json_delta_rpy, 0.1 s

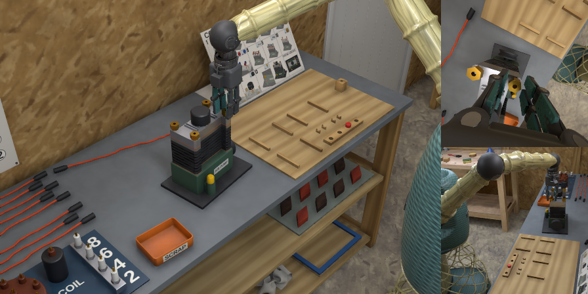R 758 -23 240, 0 0 -100, -99 16 0, 34. Camera 92 1217 1197, 38 -69 -62, -88 -48 -1

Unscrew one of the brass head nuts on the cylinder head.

{"arm": {"rotation": {"roll": -0.2, "pitch": -0.1, "yaw": -12.1}}}
